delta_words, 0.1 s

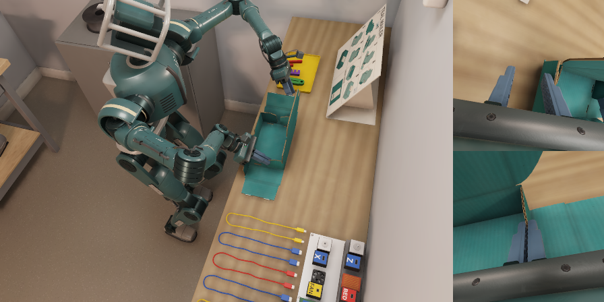R 44 1154 766, 81 53 -24, -29 1 -96, 2. L 157 1093 1042, 34 84 -41, -25 -34 -91, 39. Base. Camera 1198, -7 81 58, 100 9 0

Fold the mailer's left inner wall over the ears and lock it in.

R down 3 away 1 tipaway 0 close 2 L left 6 up 10 near 19 tipaway 3 tipright 2 open 15 B500500500
